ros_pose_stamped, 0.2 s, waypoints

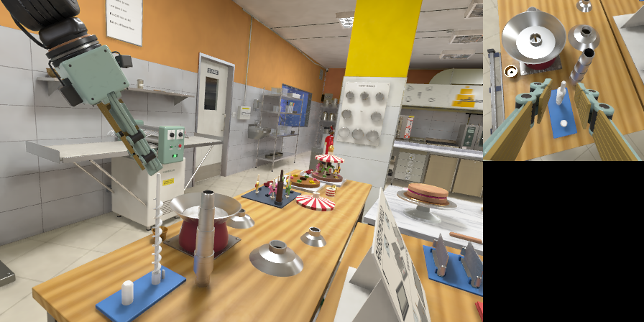R 611 223 1207, 31 43 -85, 81 -59 0, 44. Camera 954 -295 1344, -22 95 -20, 97 24 9
pose: {position: {x: 0.6113, y: 0.2229, z: 1.2067}, orientation: {x: -0.856, y: -0.437, z: -0.246, w: 0.124}}
gripper: {position: 0.0438}

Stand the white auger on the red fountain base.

pose: {position: {x: 0.6185, y: 0.2313, z: 1.1817}, orientation: {x: -0.857, y: -0.434, z: -0.249, w: 0.124}}
